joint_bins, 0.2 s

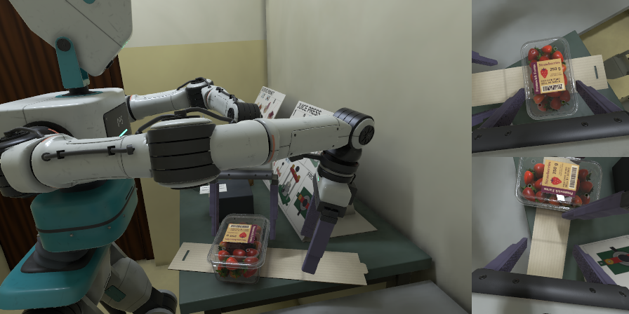R joints 99 30 -105 56 -68 97 -137, 542 -247 43, -25 8 -97, 30 95 0, 108. L joints 99 -5 -97 72 112 -68 146, 417 -176 52, -11 -33 -94, -95 30 0, 118. Torso joints 301. Base. Camera 356 -748 424, 9 94 -32, 99 -12 -6

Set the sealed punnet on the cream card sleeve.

122 128 127 128 126 122 127 215 119 147 134 142 128 141 121 243 128 128 128 128
